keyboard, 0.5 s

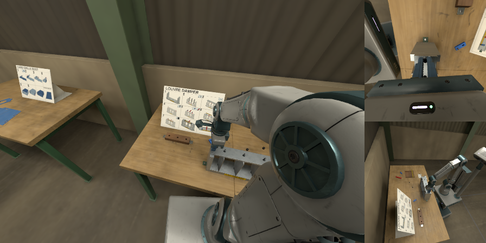R 153 502 340, -1 100 0, 14 0 99, 9. Base. Camera 679, 0 69 72, 100 0 0

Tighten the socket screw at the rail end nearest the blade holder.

> e59 x9
